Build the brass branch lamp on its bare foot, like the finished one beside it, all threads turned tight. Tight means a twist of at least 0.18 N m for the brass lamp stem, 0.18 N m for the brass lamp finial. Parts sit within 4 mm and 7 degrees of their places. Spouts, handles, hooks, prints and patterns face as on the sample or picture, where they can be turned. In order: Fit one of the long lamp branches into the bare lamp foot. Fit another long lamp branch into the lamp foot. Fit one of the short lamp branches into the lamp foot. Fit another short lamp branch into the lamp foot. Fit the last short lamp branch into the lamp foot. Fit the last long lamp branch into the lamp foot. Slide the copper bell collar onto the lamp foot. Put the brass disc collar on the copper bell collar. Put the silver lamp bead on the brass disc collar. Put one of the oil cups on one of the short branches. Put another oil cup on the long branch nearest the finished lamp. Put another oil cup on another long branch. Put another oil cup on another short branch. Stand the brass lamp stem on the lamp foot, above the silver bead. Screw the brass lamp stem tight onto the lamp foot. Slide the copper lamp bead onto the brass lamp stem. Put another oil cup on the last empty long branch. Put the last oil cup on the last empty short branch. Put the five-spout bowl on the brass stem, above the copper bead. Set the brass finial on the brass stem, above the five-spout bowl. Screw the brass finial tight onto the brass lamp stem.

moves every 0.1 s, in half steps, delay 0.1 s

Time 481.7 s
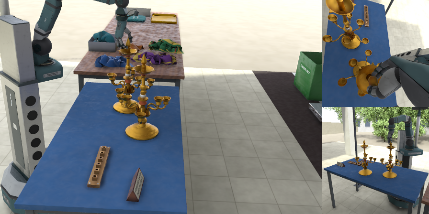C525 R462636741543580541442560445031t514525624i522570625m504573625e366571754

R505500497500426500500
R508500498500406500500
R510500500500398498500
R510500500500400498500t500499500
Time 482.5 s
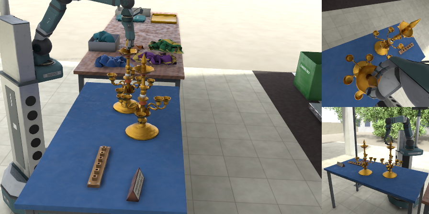C525 R462635741480580557526560425036t515521624i522572625m504573625e374575751

hold
R500500500
Rt501502500i500498500
R498500502t501506499i500495499m500499500
R499502504t500506500i500494500m500496500
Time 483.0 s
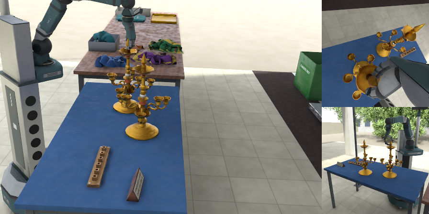C525 R462635741478580556529560426037t515521625i521573626m504573625e375575751

Rt500505500i500494500m500495500
Rt500504500i501500500m500501500
R499502504t500504500i500501500m500501500
Rt500504500
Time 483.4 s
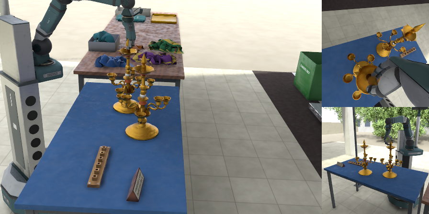C525 R462636741478580556529560426028t515527624i521569626m504571626e375575751

Rt500504500
Rt500503499i500495499m500498500
Rt501514495i499489497m500495498
Rt502524491i499482495m500491497
Rt503527490i499480494m500490497
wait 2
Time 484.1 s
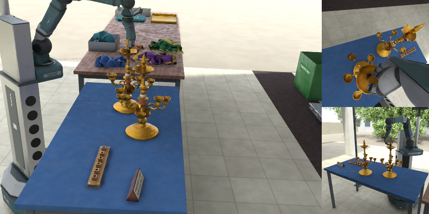C525 R462636741478580556530560426025t515531624i521570626m504572625e375575751

R498502502500510502500
R496502501500522502500
R496502501500536502500
R494502501500546502500
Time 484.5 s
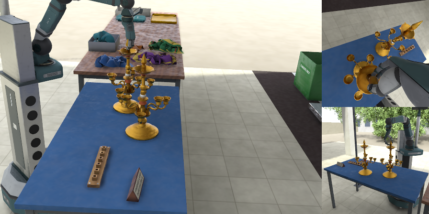C525 R462636741483580557524560424025t515531624i521569626m504572625e374575752

R492502502500550502500
R492502502501550504500
R492502502501550504500
R491502504501552504500
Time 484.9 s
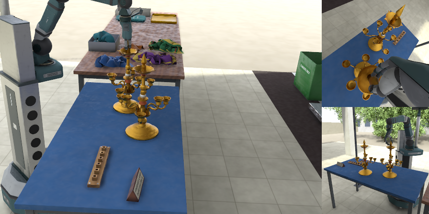C525 R463636741504580560497560420025t510531624i522568625m505574625e371573752

R491502504501552504500
R491502506500552502500
R491502506500552502500
R491502506501550504500
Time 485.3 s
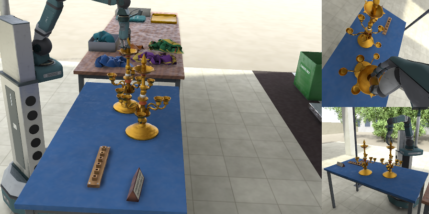C525 R463636741526580555468560427025t508531623i523567626m505575624e368572753

R492500508501542504500
R492500508500532502500
R493500508500520502500
Rt512524491
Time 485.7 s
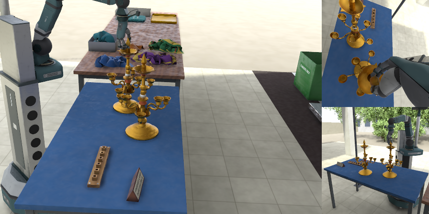C525 R462636740540580545448560440024t505532623i523566626m505576624e366571754

hold
hold
Rt512520493i498485494m499488498
Rt511507498i498494497m499491499
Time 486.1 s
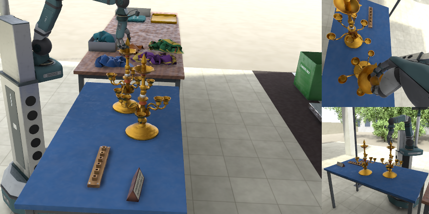C525 R462636740541580544446560441024t504533622i523567626m505577624e367571754

Rt510492501i498504499m499496500
Rt509486502i497507500m500498500
Rt506485502i497508501
Rt502490501i497507500m500497500
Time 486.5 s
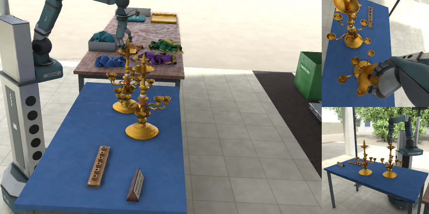C525 R462636741541580544445560442035t514524624i523571625m504577625e367571754

Rt501497500i497507500m500496500
Rm501495500
Ri499502500m501495500
Ri500499500
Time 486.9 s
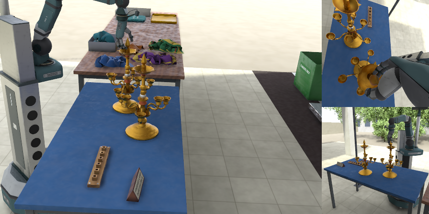C525 R462636741541580544445560442044t515519624i520578625m504577626e366571754

Ri501498501m500495500
R502502502500500498500i501497500
Rm500494499
Ri500498500
R505496503
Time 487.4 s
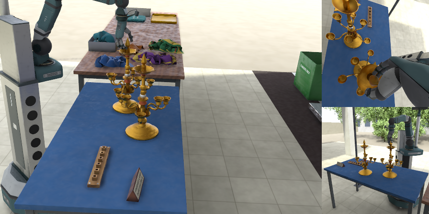C525 R461636741541580544445560442042t515519624i521575625m504576626e366571754

R505486503
R502466502i500499500
R502444502
R496420499t500491500i500507499m501500496
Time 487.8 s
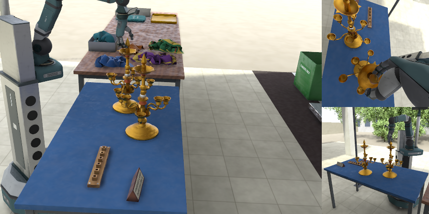C525 R463633742541580544445560442048t515519624i521581626m503583629e366571754

R483396496i499502499m501497496
R476408503m501501497
R469414507t500496500i500502500m500504500
R456414506m500503500
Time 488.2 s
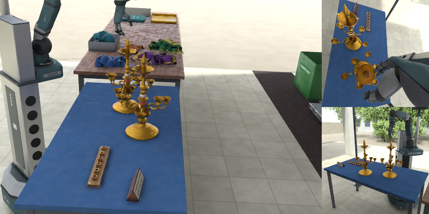C525 R459613742542580544445560442058t515511624i521585625m504582625e364570755

R456424506i500499500
R470448505
R482468502
R488482501
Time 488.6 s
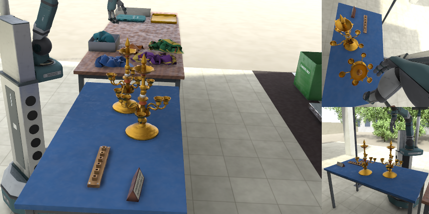C525 R451599743542580544445560442060t515509624i521584625m504584625e359568756

hold
hold
hold
hold
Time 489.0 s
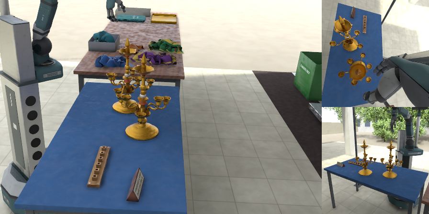C525 R450597743541580544445560442060t515509624i521584625m504584625e358568756

hold
hold
hold
hold
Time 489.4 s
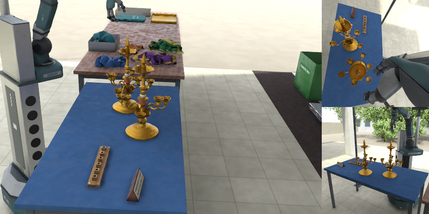C525 R450597743541580544445560442060t515509624i521584625m504584625e358568756

hold
hold
hold
hold
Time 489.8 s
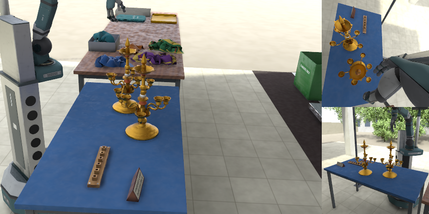C525 R450597743541580544445560442060t515509624i521584625m504584625e358568756

done
